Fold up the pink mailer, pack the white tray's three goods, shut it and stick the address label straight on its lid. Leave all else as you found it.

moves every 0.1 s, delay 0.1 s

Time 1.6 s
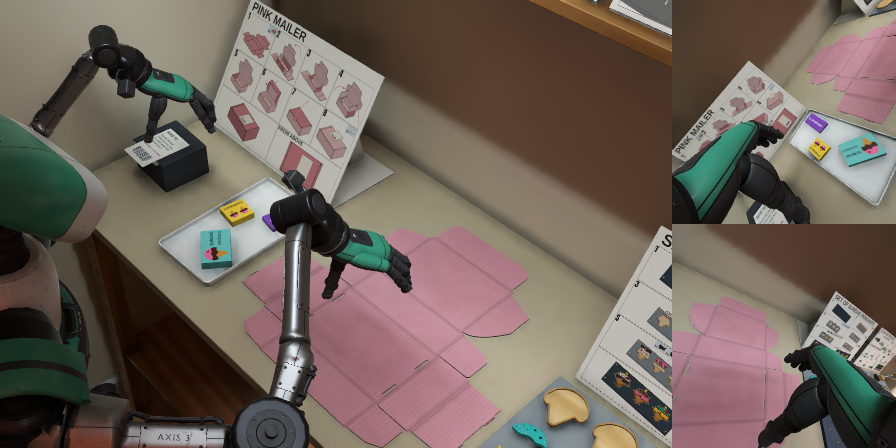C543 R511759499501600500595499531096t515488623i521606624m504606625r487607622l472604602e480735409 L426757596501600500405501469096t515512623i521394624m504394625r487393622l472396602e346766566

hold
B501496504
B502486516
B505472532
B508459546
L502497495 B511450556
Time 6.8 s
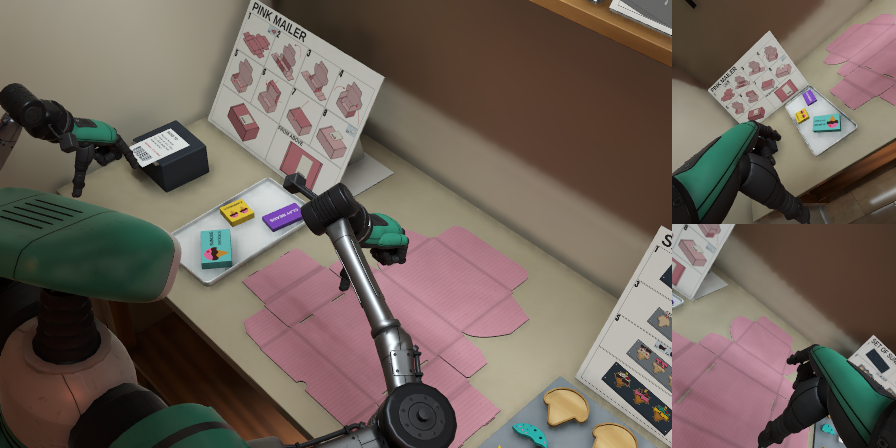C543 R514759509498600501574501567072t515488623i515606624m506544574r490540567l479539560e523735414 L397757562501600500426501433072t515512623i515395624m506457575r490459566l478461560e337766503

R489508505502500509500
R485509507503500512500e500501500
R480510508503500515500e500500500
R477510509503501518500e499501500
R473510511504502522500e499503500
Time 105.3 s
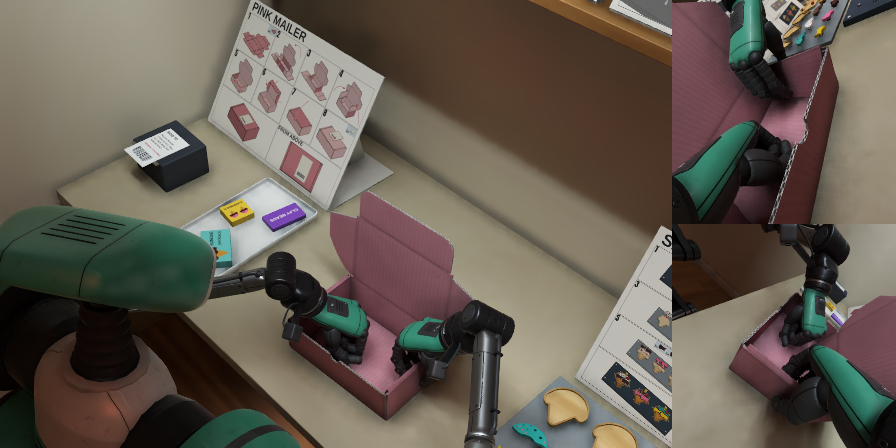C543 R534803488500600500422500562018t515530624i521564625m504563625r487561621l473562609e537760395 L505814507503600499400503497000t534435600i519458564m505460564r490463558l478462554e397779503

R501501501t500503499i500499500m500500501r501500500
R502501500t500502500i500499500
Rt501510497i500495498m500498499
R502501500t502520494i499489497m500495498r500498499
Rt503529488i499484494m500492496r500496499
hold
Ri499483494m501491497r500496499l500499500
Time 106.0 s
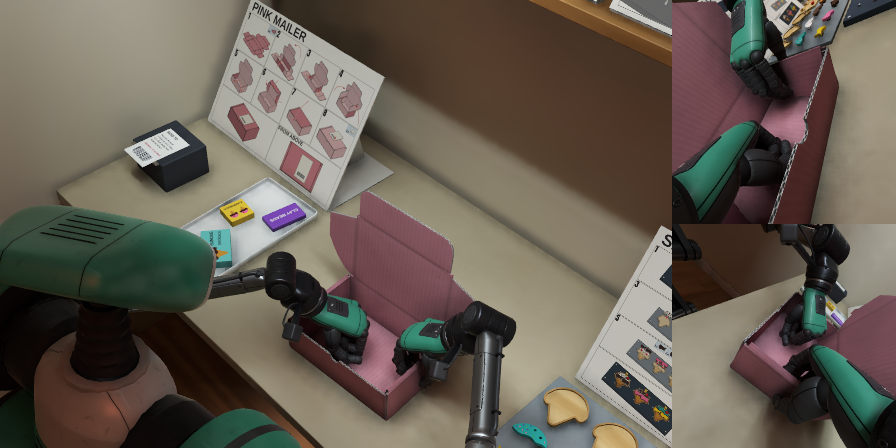C543 R534803487500600500422500562013t515534623i521563625m504563625r488561621l473561609e537760394 L505814507503600499400503497000t534435600i519458564m505460564r490463558l478462554e397779503

Rr500496499
hold
Rm500493497r500496499 Lt499520516
R500500502
L495504501
Rt502525489r501495498 L495487501
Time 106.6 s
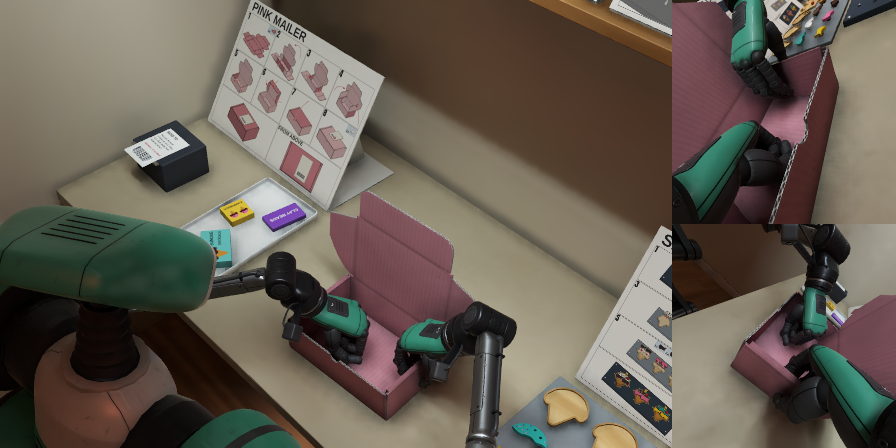C543 R534803487500600500422500562011t515535623i520562625m504561625r487559622l473560609e537760394 L505814507503600499400503497000t534435601i519458564m505460564r490463558l478462554e397779503

L496472501t500518513
L499461501t500512507i501500500
L501457499t501489492
L502458495500499500500t501484488
L508468485500495498500t501485488
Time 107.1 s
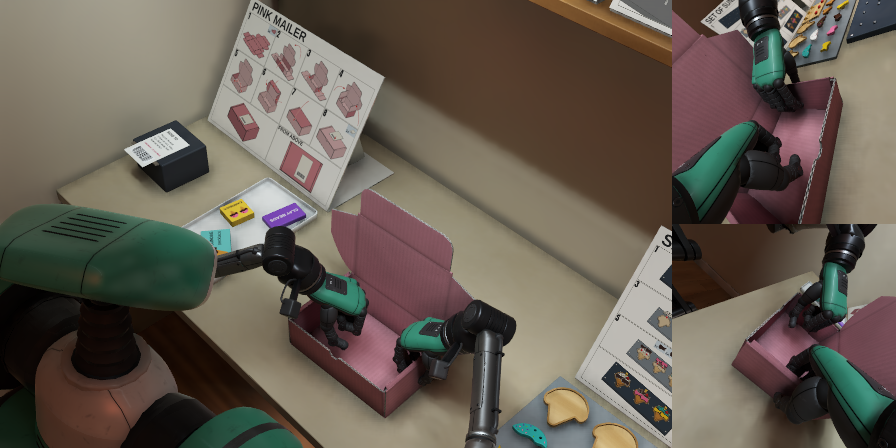C543 R534803488500600500422500562010t515536623i520562625m504561625r488559621l473560609e537760395 L504796507500600499400500497000t534447612i520458564m505460564r490463558l478462554e400774508

L516484472501491496500t500491493
L521496464501489495500
L523500460501489494500
Rt502523490m500493497 L523501460501489494500
L522501460501488494500
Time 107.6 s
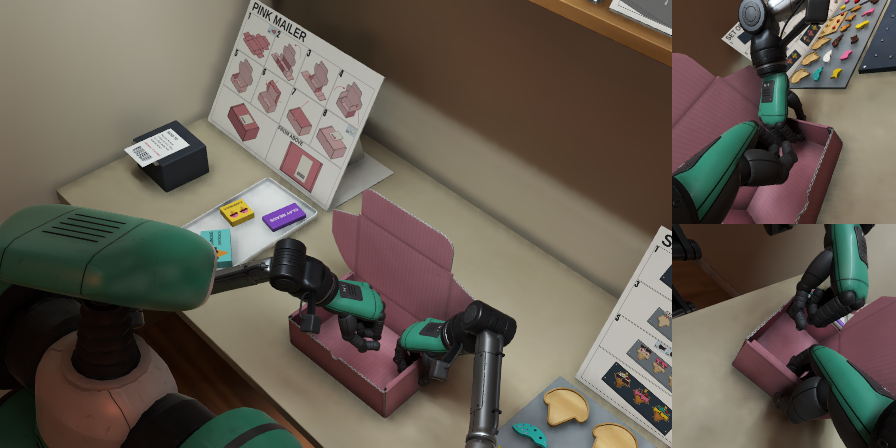C543 R534803488500600500422500562010t515536623i520562625m504561625r488559621l473560609e537760395 L513790492507600501402507482000t535436603i521458564m505460564r490463558l478462554e409777502

L517501469500491495500e518506484
Re502497499 L508500485500496498500
L502500497
hold
hold
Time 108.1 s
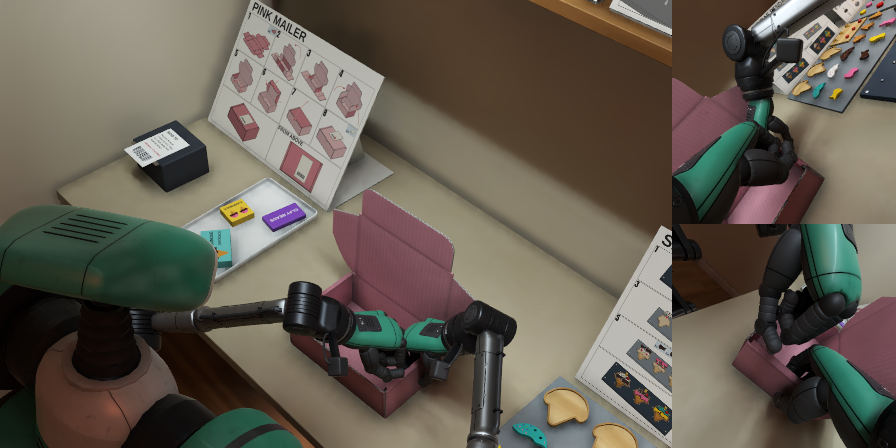C543 R534803488500600500422500562010t515536623i520562625m504561625r488559621l473560609e538759394 L521790480513599503406513470000t535436603i521458564m505460564r490463558l478462554e417780495

hold
Rt501522491i500484494r500496499 L500508502500501500500
L500515504500502500500
Rt501521492i500485494 L499517504500502500500
L499516502
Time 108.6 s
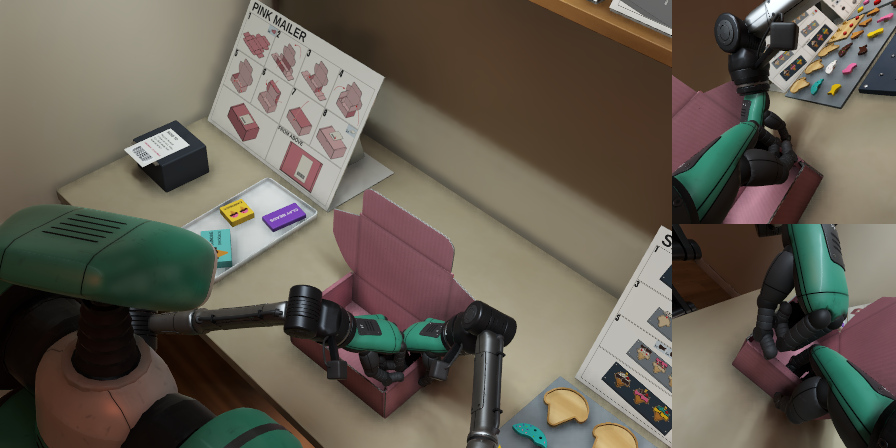C543 R534803488500600500422500562010t515536623i521562625m504561625r487559622l473560609e538759394 L521794481513599503405513472000t535436603i521458564m505460564r490463558l478462554e415781495

L499516501
Rt501520492i500486495m501494497 L498520501
Rt501521492i500486496m501494498 L499519502
Rt502519493r501496499l500498500 Lt498505506
Rt503519493i499489496 Lt497506508
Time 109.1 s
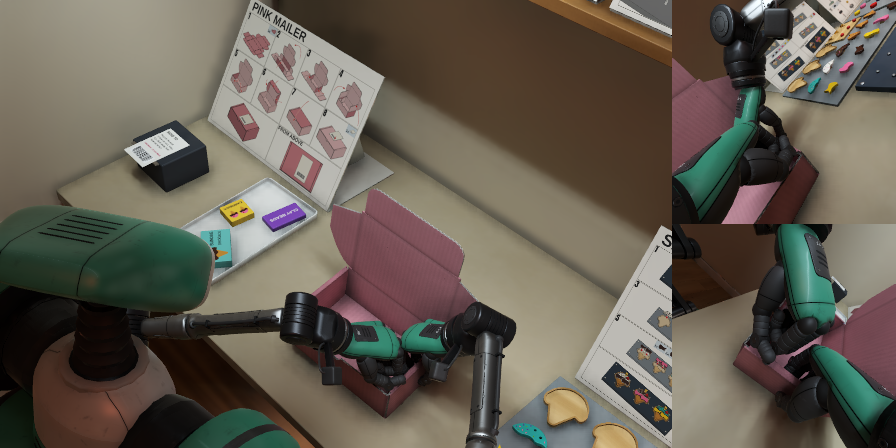C543 R534804487500600500422500562004t513538622i522558624m505558624r487557621l473560609e538759394 L520797480516599502405516473000t536430595i521458564m505460564r490463558l478462554e412782495

Rt503520492i499488495m500495498l500497500 Lt497507509
Rt503518493i499490496 L499515504t496508510
Rt503514495i499492497m500496499r500497499 L499518504t496509511
Rt502512496i499494498m500497499 L500521503t495510512
Rt502510497m500498499 L500521503t494511513
Rt502509497i499495498m500498499r500498499 L499521504t494512514
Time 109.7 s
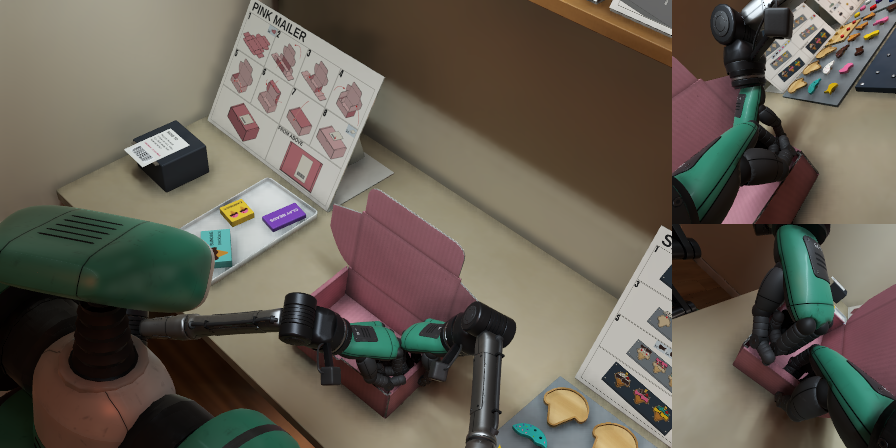C543 R534803487501600500422500562005t513538623i521558624m504558624r488556621l472557609e538759394 L520797480517599502405517473000t536429595i521458564m505460564r490463558l478462554e412782495

Rt503509498m500499500 Lt493513514
Rt503508498i500496499 Lt493514515
Lt492515516
Rt503508498r500499500 Lt492516516
Ri500495499m500498499l500499500
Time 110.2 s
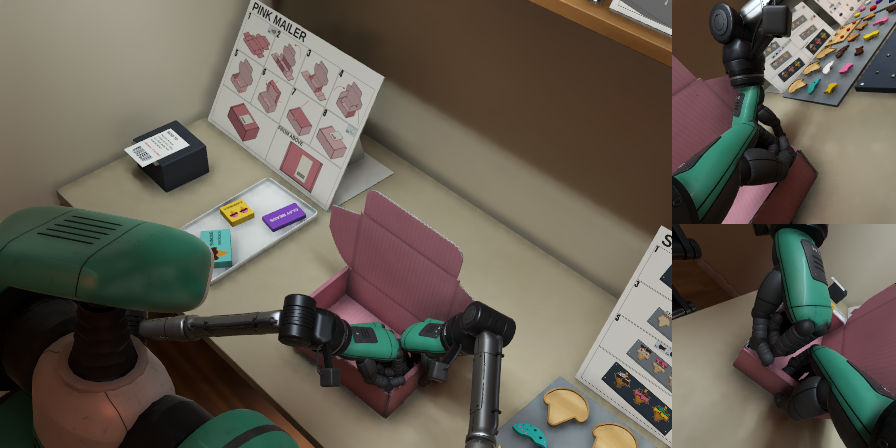C543 R534803487501600500422500562006t513537624i521558625m504558625r487556621l472557609e538759394 L520798480517598502405517473000t535430597i521458564m505460564r490463558l478462554e411782495

Lt492517516
Rr500498499 Lt492518516i500499500
Rt503506499i499496499 Lt492519516
Ri499497499m500499500 Lt493519516
Rt504505499 Lt493520517
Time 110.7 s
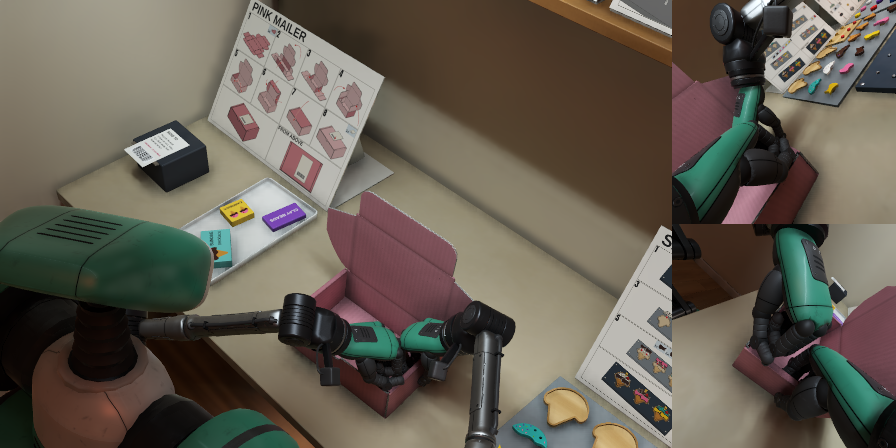C543 R534803487501600500422500562006t513537624i522558625m504558625r487556621l472556609e538759394 L520797481517598502405517473000t534432598i520457563m505460564r490463558l478462554e411782495

Rt503504499i500498499r500499500
Rt500501500i500499500m500499500 Lt494520517
Rt499500500i501500500m500500499r500501500
Rt499499500i500501500m500501500l500501500 Lt495521517
Rt500498500i500502500m500502500r500502500l500503500
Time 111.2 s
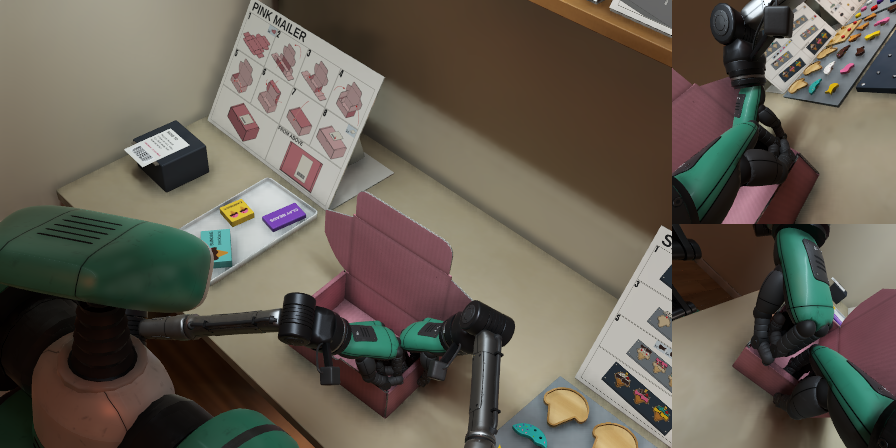C543 R534803487500600500422500562007t514536625i521559626m504558625r487557622l472556609e538759394 L520797481517598502405517473000t533433599i520457563m505460564r490463558l478462554e411782495

Rt500498500i500503500m500503500r500503500l500503500
Rt500497500i500502500m500502500l500503500 Lt496521517
Rt501498500r500503500l500505500
Rt501498500m500501500r500503500l500506500 L500520503t497522517
Rt501497500i500502500m500503500r500504500l500506500 L500511503
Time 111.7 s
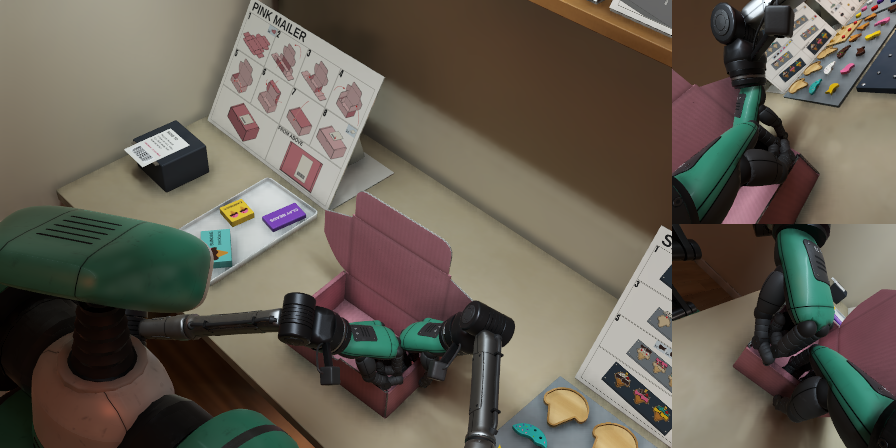C543 R534803487501600500422500562014t514532625i521562626m504561625r487561622l472562609e538759394 L520797481517598502405517472000t533433600i520457563m505460564r490463558l478462554e411782495

Rt501498500i500501500m500502500r501502500l500503500 L499500503t498522517
Rt501496500i500504500m500504500r501504500l500504500 L495488506
Rt500498500i500502500m500502500r500502500l500502500 L488478510501499503500
Rt500495500i500505500m500505500r500505500l500504500 L481470518501498502500t500513507i500501500
Rt500498500i500502500m500502500r500502500l500502500 L476467525500497502500t503491494
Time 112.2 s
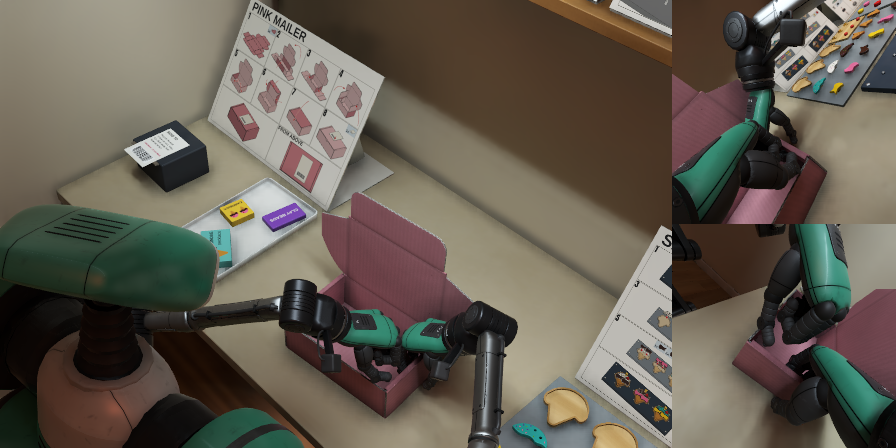C543 R535803488500600500422500562021t515529625i521565626m504565625r488566622l472568609e538759394 L518791484513599503405514472000t531452616i520457563m505460564r490463558l478462554e413781497

Rt500495500i500505500m500505500r500505500l500505500 L473476533499496503500t503484489e485489519
L473485539499494505500t503485489
L472490542498494506500t501490492
L472491542498494506500t500494494
L472492541498493506500
